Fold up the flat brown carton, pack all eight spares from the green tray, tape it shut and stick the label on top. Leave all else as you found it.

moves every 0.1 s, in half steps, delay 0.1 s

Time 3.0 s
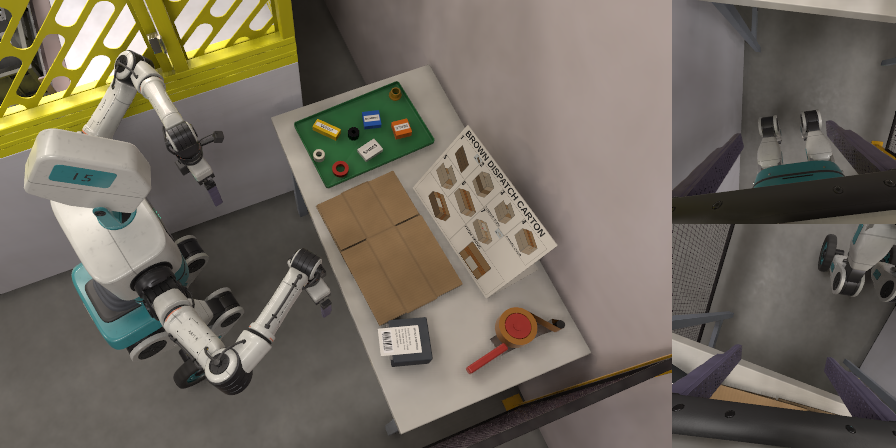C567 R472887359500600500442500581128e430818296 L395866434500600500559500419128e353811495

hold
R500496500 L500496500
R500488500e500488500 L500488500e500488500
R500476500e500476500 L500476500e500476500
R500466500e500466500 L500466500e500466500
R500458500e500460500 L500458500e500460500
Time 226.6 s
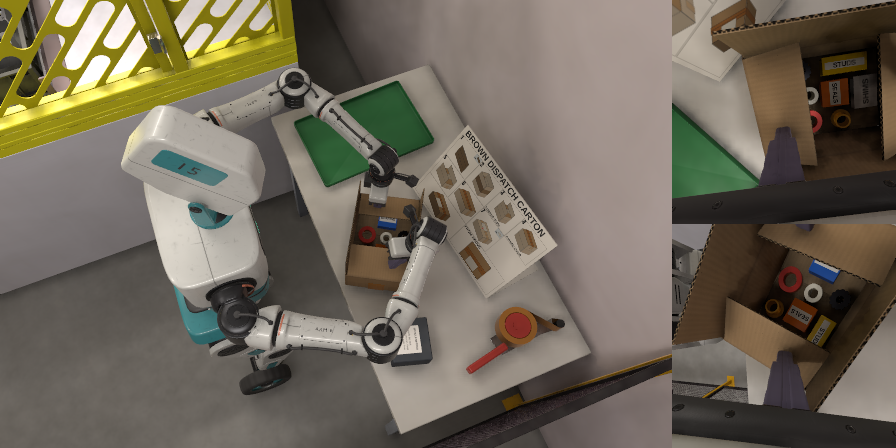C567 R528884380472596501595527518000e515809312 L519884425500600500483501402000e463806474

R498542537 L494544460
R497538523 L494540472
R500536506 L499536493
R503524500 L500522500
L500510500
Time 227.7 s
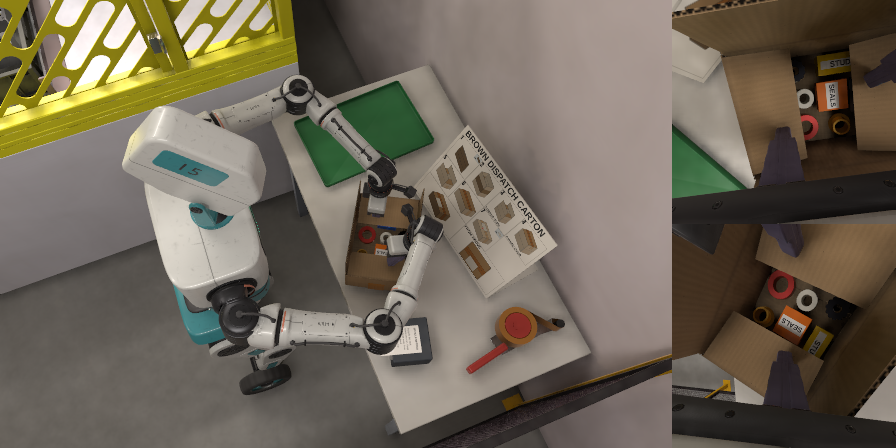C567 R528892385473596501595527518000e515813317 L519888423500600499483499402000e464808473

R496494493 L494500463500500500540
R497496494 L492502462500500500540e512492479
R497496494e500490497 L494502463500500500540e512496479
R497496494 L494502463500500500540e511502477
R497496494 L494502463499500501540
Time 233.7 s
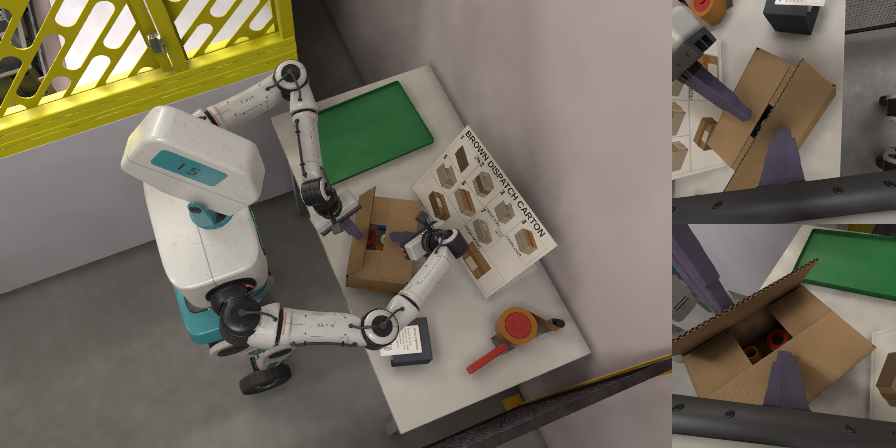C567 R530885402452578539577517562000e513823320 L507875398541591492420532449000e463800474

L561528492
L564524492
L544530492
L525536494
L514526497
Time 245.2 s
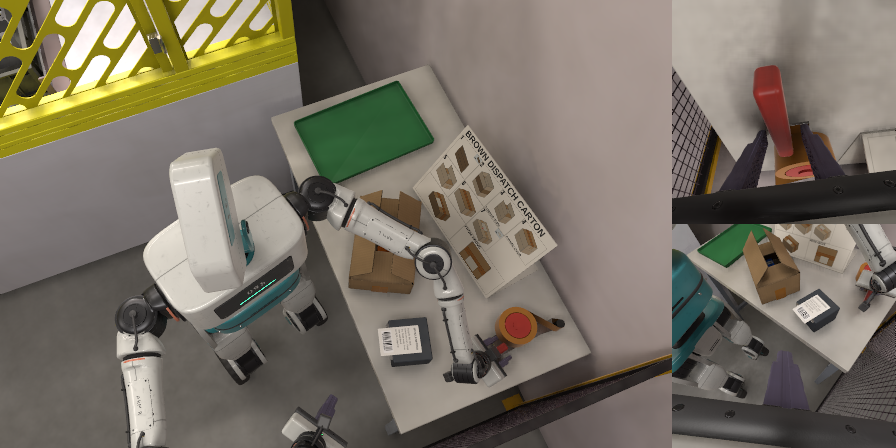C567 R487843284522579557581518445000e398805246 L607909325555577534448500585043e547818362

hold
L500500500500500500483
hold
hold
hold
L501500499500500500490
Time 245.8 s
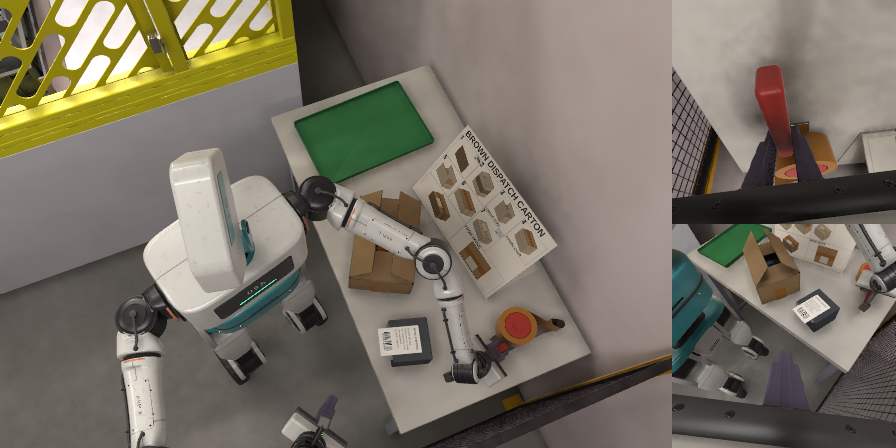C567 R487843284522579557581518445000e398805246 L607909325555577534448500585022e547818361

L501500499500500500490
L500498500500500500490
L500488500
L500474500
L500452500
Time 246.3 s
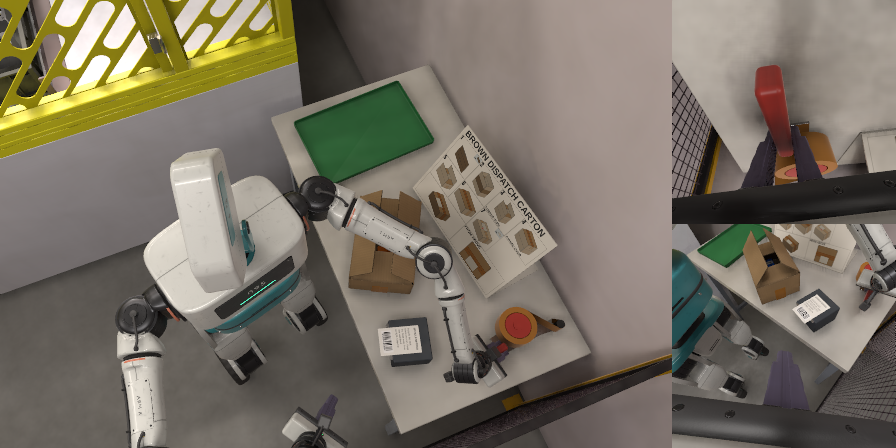C567 R487843284522579557581518445000e398805246 L607907324554577533448500585022e548816363

L500436500
L500428500
L500436503
L500460500
hold
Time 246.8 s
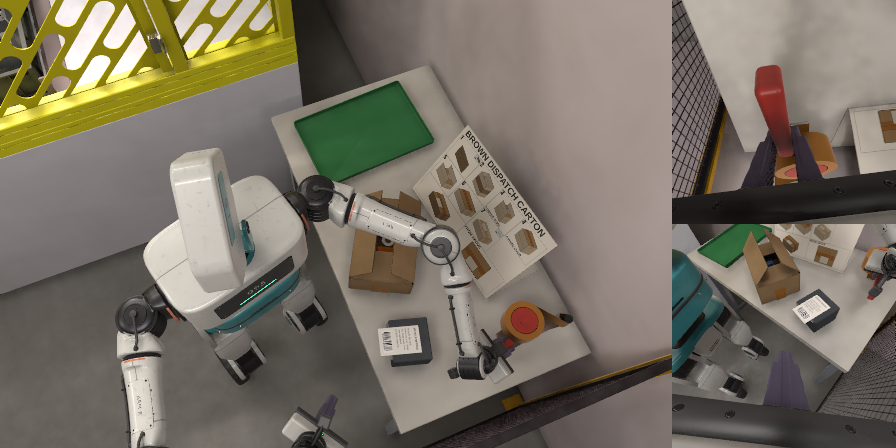C567 R487843284522579557581518445000e398805246 L607892325554577533448500585022e551807367

hold
L500498500503500497500
L493494499
L463474492493494501500
L433452482486490506500
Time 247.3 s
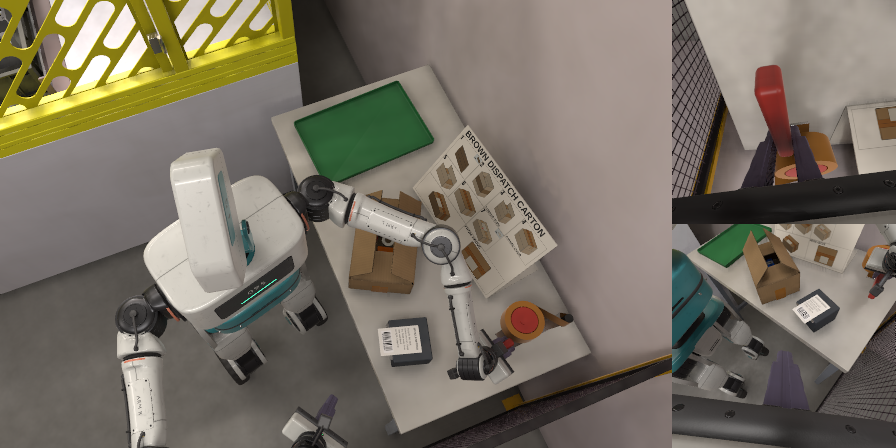C567 R487843284522579557581518445000e398805246 L603890324553578532446502584022e551806368

L419440480483488509500
L416440480483486509500e505460527
L419442480483486509500e502460518
L418442478482486510500
L416440477482486510500
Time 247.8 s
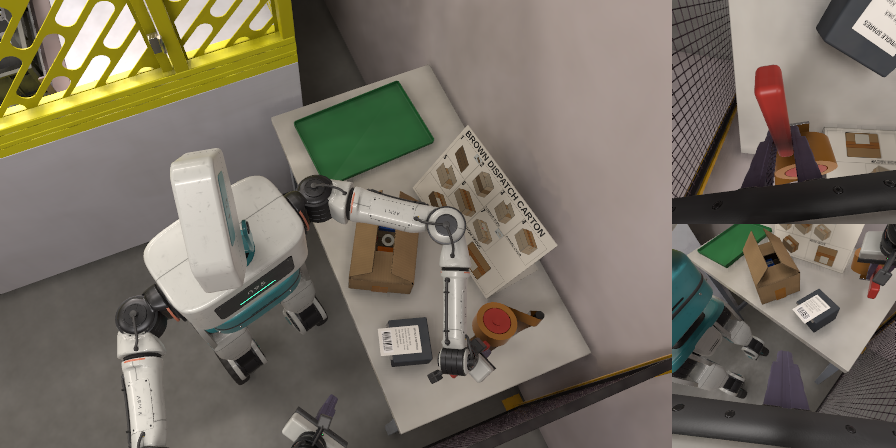C567 R487843284522579557581518445000e398805246 L581874318542588523435511575022e553796375

L416440477483488509500
L418442478483488509500
L416442480483486512500
L416440477483486512500e494470503
L416440477483488509500e493468501
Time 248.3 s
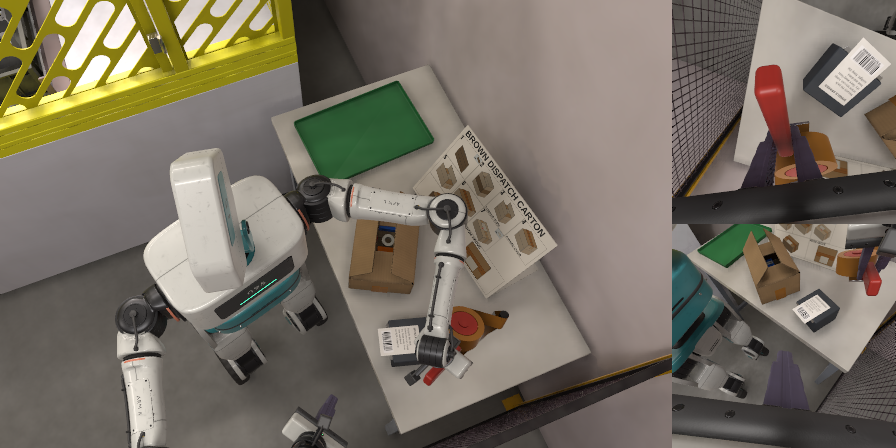C567 R487843284522579557581518445000e399805246 L559859312531594511425517564022e552789378

L416440477483488509500e494474503
L416440477482488510500e493476499
L418438476482488510500e491474494
L416438477483488509500e490474490
L416440477483488509500e489472489
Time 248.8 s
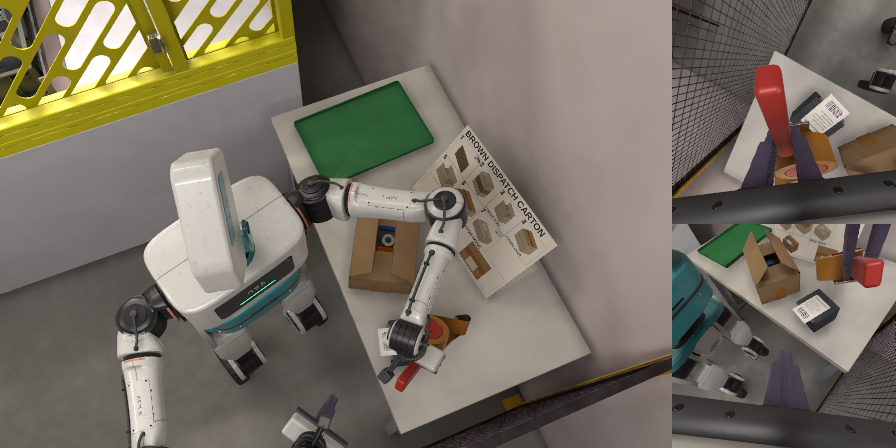C567 R487843284522579557581518445000e399805246 L536842305522597496416521550022e550782377

L418442476482488510500e487470490
L419440477482488510500e486470489
L425442480485488510500e486474486
L453464488492492506500e490482490
L484488496e496490499
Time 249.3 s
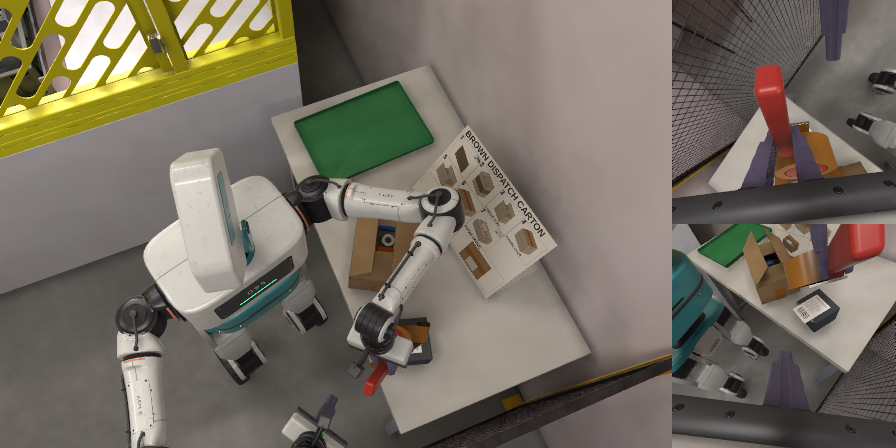C567 R487843284522579557581518445000e399805246 L517828299515597483410521537022e546775374

hold
hold
hold
hold
B500500502
B499500508
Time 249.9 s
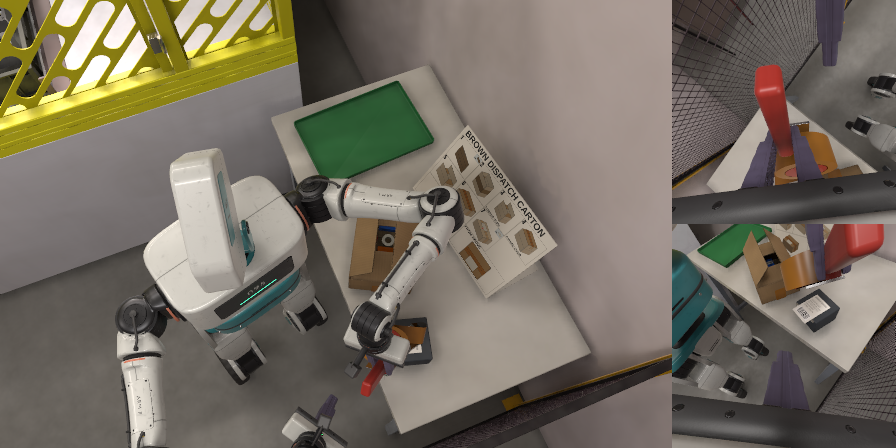C567 R487843284522579557581518445000e399805246 L517829299515597483410520538022e546775374

B498500516
B497500524
B496500531
R501500501 L501496501 B496500539
B495500546
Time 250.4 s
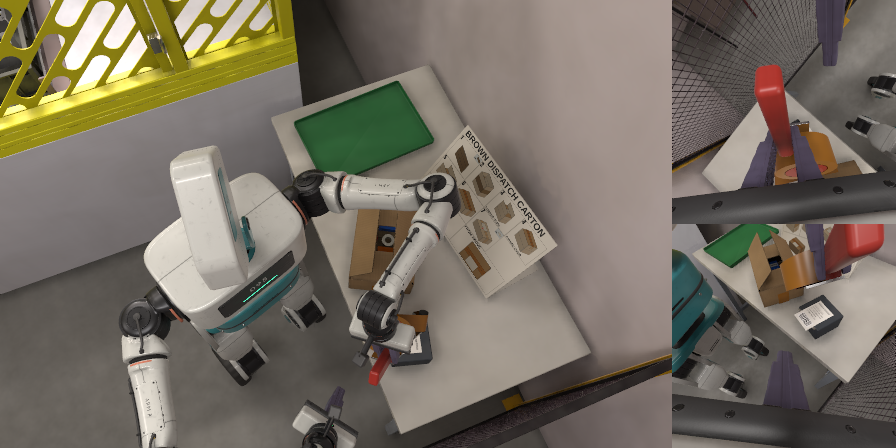C567 R493843291517579559586518452000e410805246 L521829309516597484407520530022e544775388

L500498503 B494500553
B493499559
B493499564
B493499568
R501500501 B492500573
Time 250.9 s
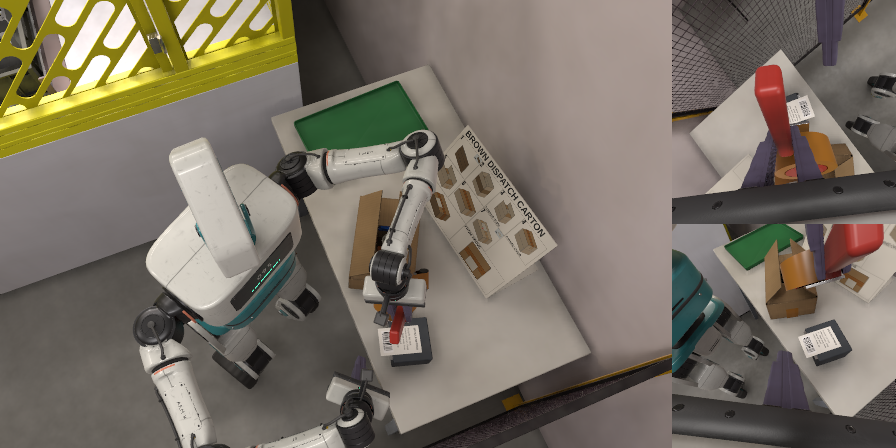C567 R506843311503579561594518472000e437805249 L530829335519597488402521508022e534775418

B491500576
L500496503 B491499578
B491499580
B491499581
B491500580
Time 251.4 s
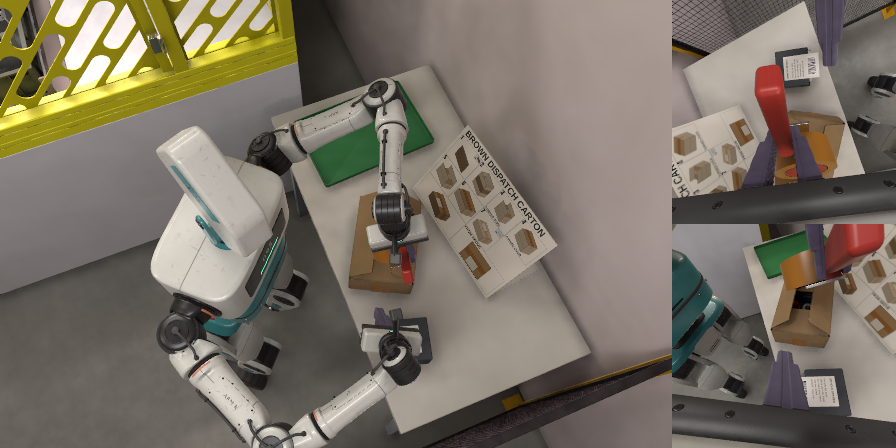C567 R516843342485579560598518502000e469805262 L532829372522597494404520479022e510775453

B491500579
B492499578
B492499575
B492499572
B492500568
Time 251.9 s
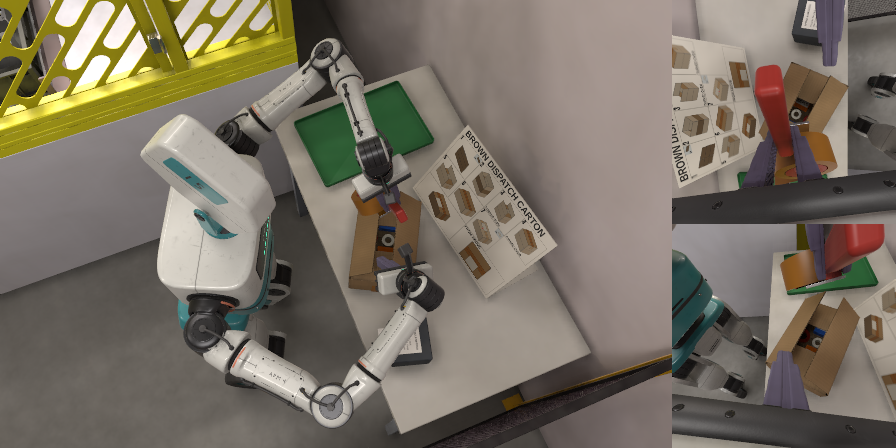C567 R517843375468579552593518531000e495805284 L522829408523597501415520451022e478775478

B493500563
B494500557
R500500497 B494499551
L500498497 B495499544
B496500537
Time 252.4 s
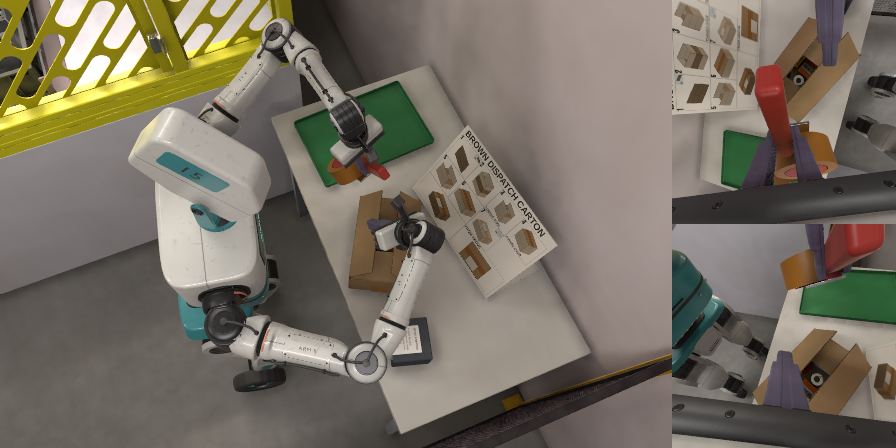C567 R510843398457579544584518551000e509805303 L508829432522597506428520433022e451775490

B497500529
B498500522
B498500514
R500500497 L500496497
hold
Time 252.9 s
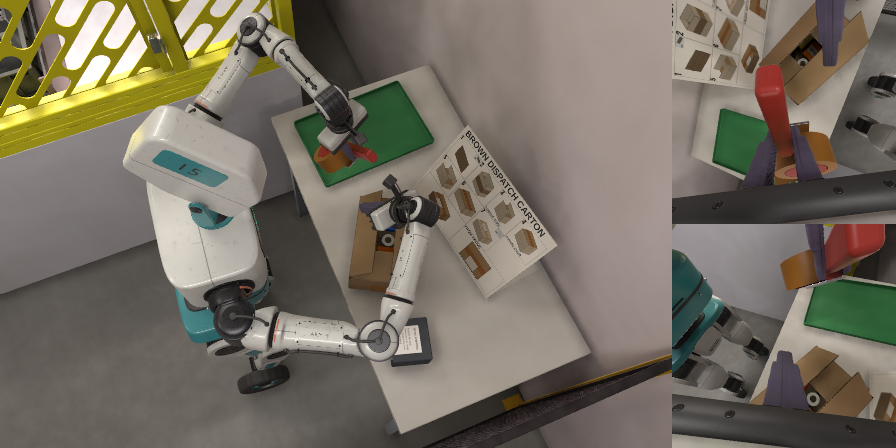C567 R506843407453579540579518558000e512805311 L502829440521597508434520427022e441775492

hold
hold
hold
R521508464507500499533 L481466476491492492500
R540514433514500497500 L465434449481484482500
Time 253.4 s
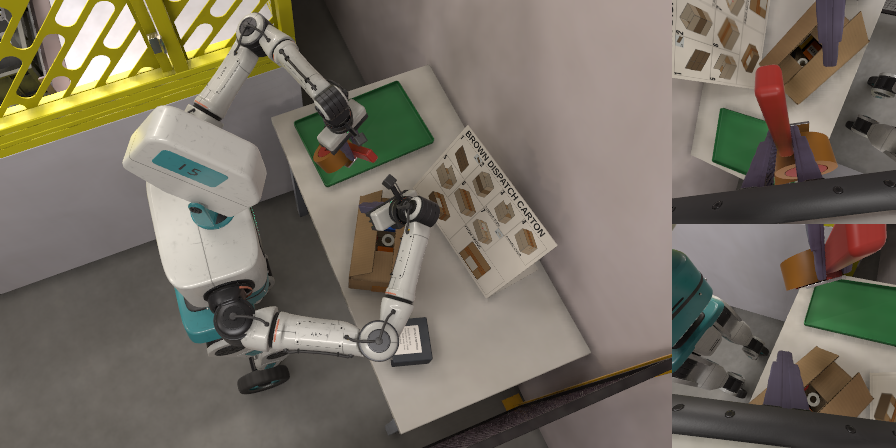C567 R507843406453579540579517559000e512806307 L501828439522597508435520427022e440774493

R526508447513500498500 L464424434479480479500
R507502482 L471434430479480482500
L483454420480484483500e500464477
L497470405486488486500e518460459
L509482394489490489500e537464442
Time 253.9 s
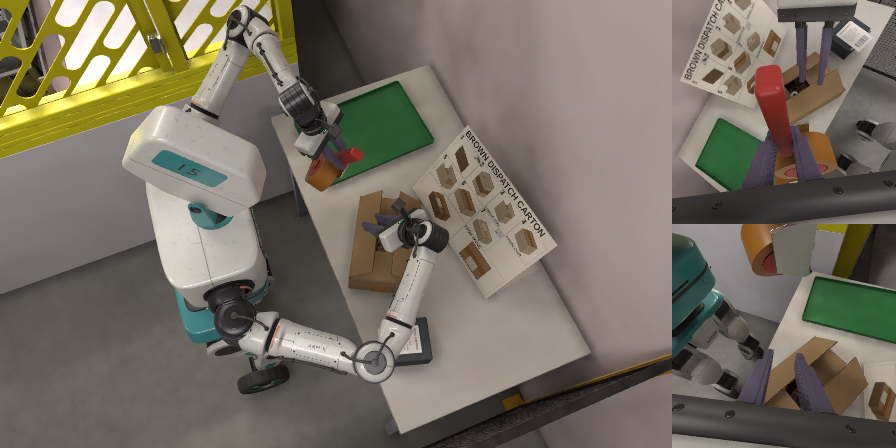C567 R512845397454576546580512559033e510809300 L494812419541591494453515413022e438765488

L517492391490492490500e546468433
L523500394490492493500e546470427
L521502395490492493500e542474423
L523500394491494492500e536478420
L523500394490494490500e532482416
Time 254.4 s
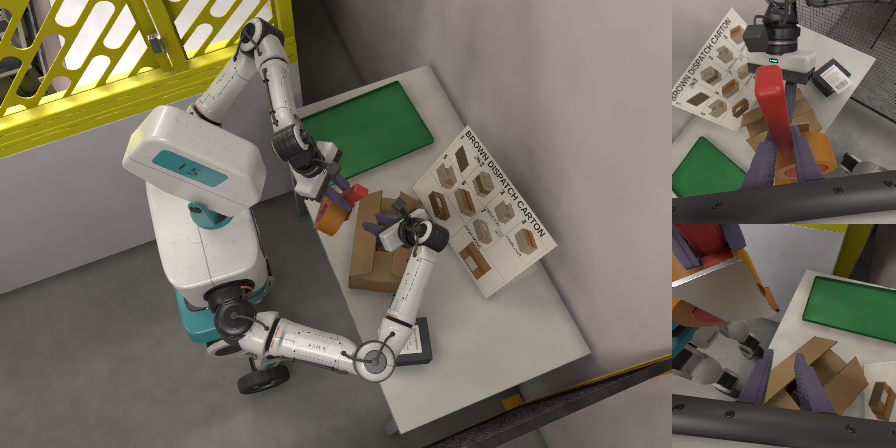C567 R512845397454576545580513559033e510809300 L499811389549587490462511408022e450757467

L524502395490492490500e529486413
R504504504501500499540 L527506398490492490500e526492413
R528530514507500499540 L534516405487490487500e523500419
R553556529514500497540 L544530417484488485500e520508430
R554564553514500497540 L553544440480484483500
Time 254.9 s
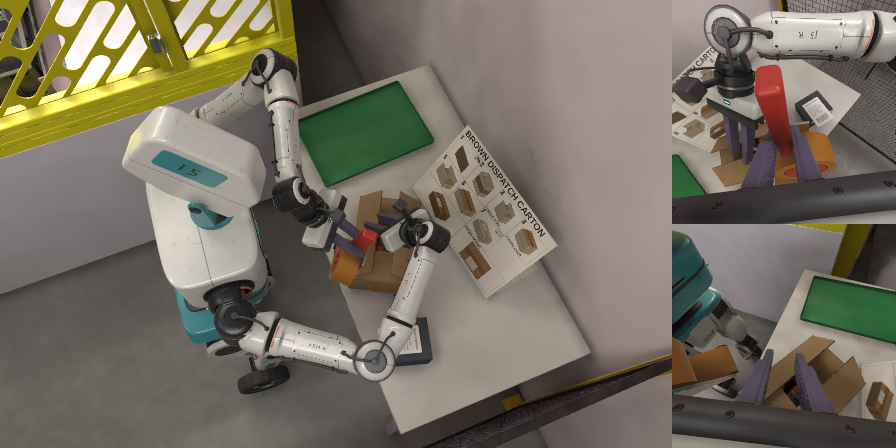C567 R516850399455575548580510560046e511813303 L507814361559579486471505404022e457756443

R545560572514502497540 L559556463477482480500
R534554586511502497539 L554566482479484479500
R525552586510502496516 L545576494481486482500
R516564563507500496500 L530590504489490492500e528540483
R509574534504500499462 L517600511e527544487
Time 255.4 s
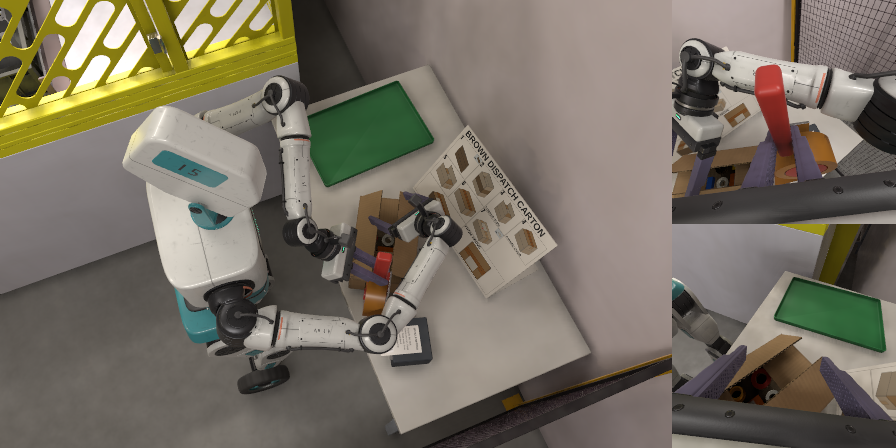C567 R526866419456570556580501560114e511822322 L521833353575564483486490402022e464764434

R503570514 L510602515500500500500e527548493
R501562504500502497461 L503596517e525548494
R501552501 L500558514e514530497
R500542497 L499518504e504510501
R500538497 Le500500503
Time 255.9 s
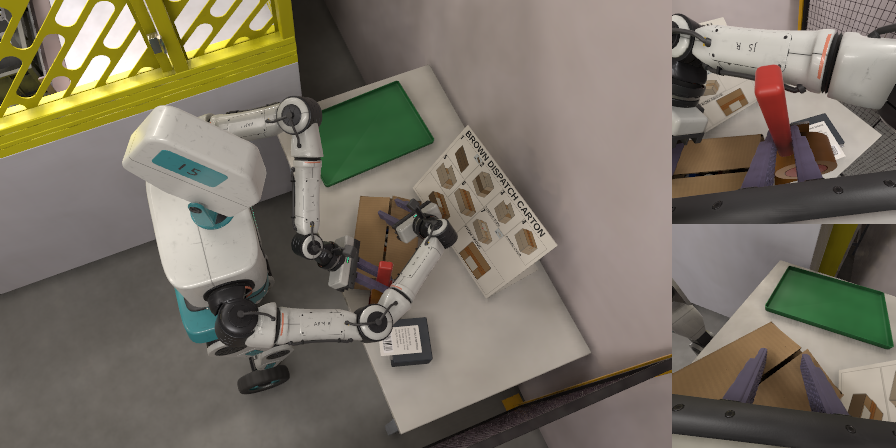C567 R527882422456569558580500560052e509828325 L523855356575564483486490402022e469774433

R503536497
R503526497 L501498501
hold
L501500501499500499500
hold
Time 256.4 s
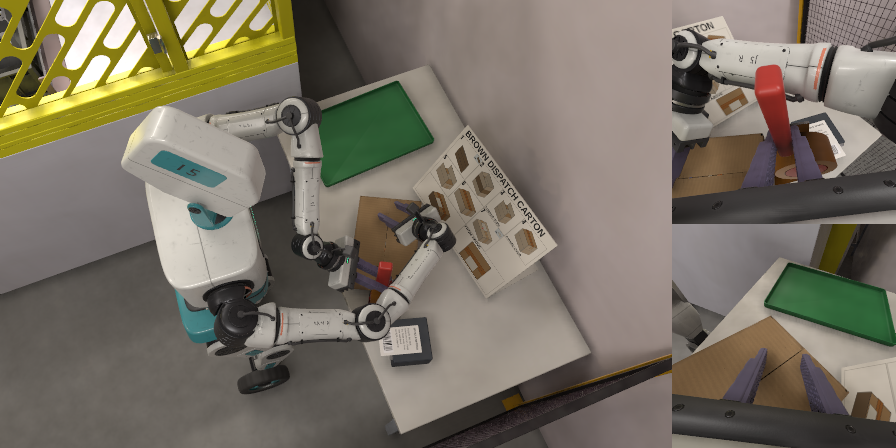C567 R527884423457568559580499560052e509830326 L523855356575564483486490401022e469774433

hold
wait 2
L501496501
L504496501
hold
hold
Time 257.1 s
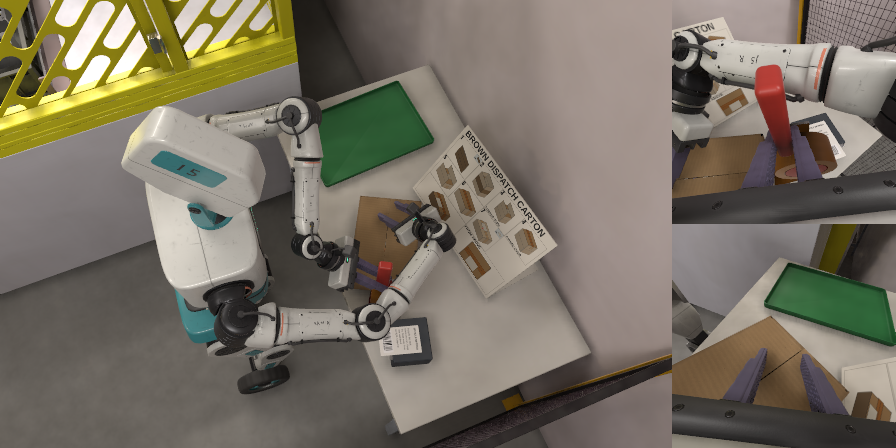C567 R527884423456568559580500560052e509830326 L523855356575564483486490401022e469774433

hold
Re501496499
Re506484497
Re508478500
Re507474499
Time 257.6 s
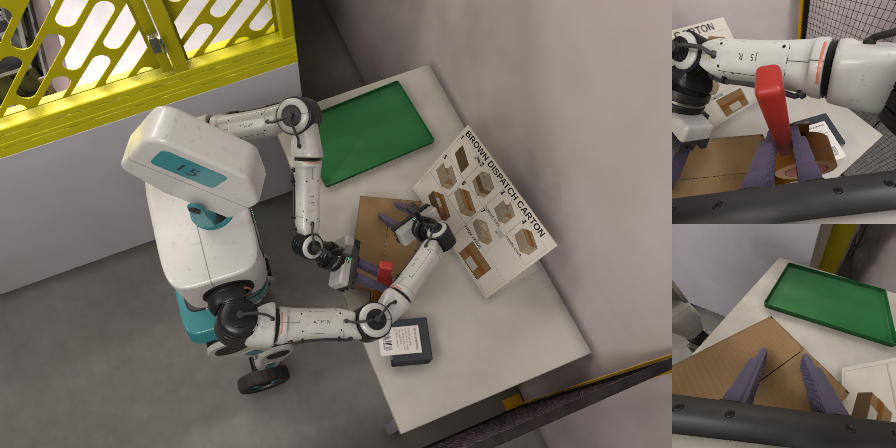C567 R527884423456568559580500560052e510826326 L523855356575564483486490401022e469774433

Re507472501
Re507470504
hold
hold
hold
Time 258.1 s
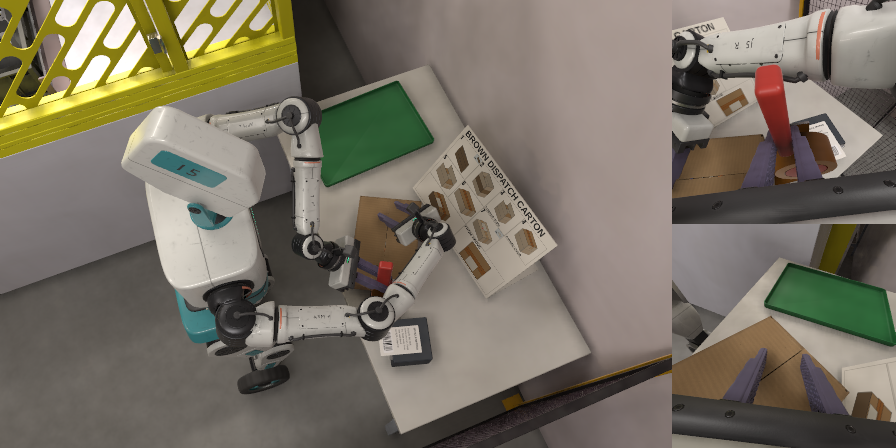C567 R527884423456568559580500560052e511820326 L523855356575564483486490402022e469774433

L505498524
L509498545497498500500
L509500542
L507500530e495492517
L506500523508498500500e494486500
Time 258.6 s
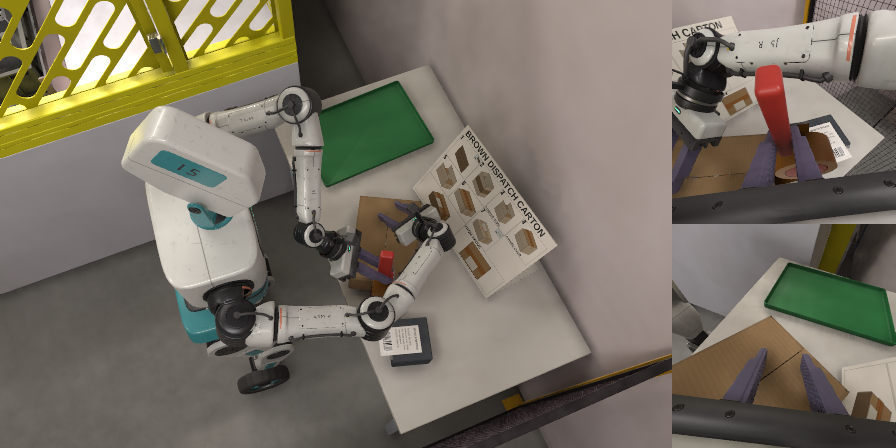C567 R527884422457568559580500560052e511820326 L524855363575563480486485402022e469774441

L504494516e494486492
L503482514e491480492
L506470514e486472495
L506464514e484470496
L504462513e486470495
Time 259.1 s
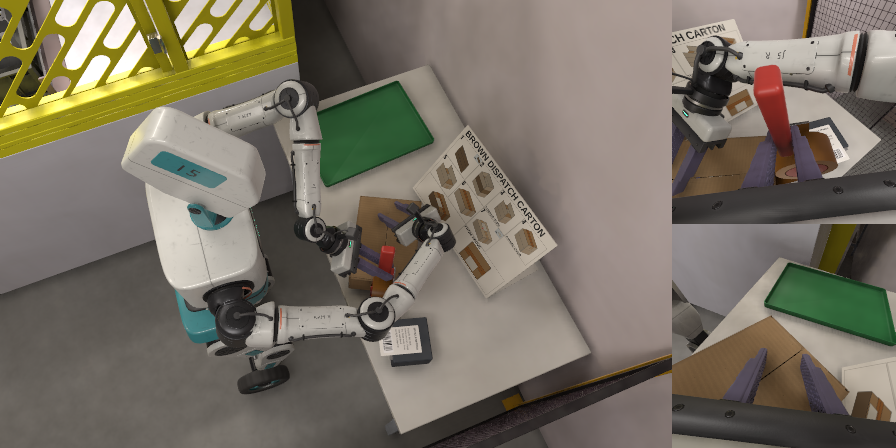C567 R527884422457568559580500560052e512820326 L524849363574564480487484402022e467770443

L504462513e484470493
L506464514e484472496
L507468515e484474496
L507476518e489478497
L503496523507500499500e493490507
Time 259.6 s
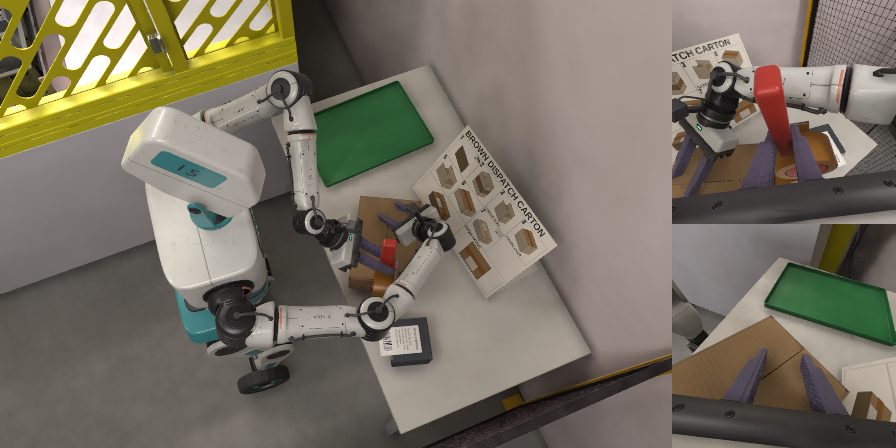C567 R527884422457568559580500560052e512820326 L525840365575564481487487402022e464765445

L505510530503500500500
L506514534497500500500
L508514541
L506514542499500504500
L506516542499500504500
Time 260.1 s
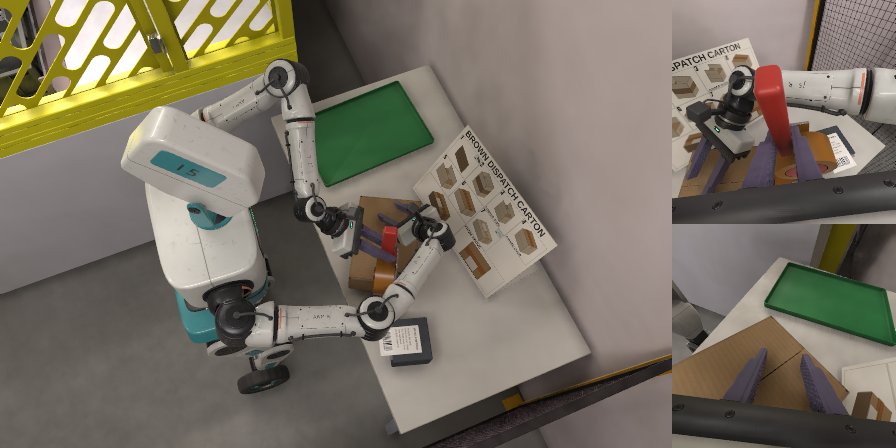C567 R527884422457568559580500560052e511820326 L526839374575563480486485402022e462765454

L505516544e491502535
R500518497 L505516541500498503500e490502530
R499506496 L505516527e496504516
R503492494497498500479 Le501504501
R528488480
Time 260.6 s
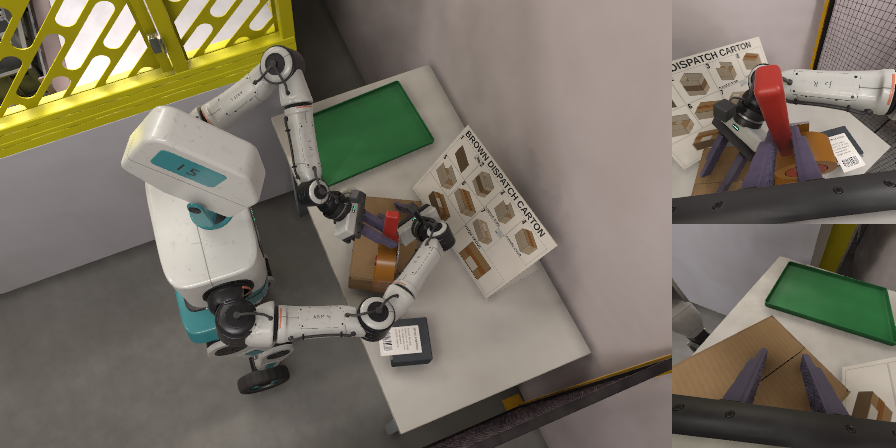C567 R527884422456569557580500560052e512820326 L527839381575563479487483402022e460766461

R555490464501498499460
R567498454500500500460
R565504457500500500463
R539520471
R513536484 L500516506501500501500
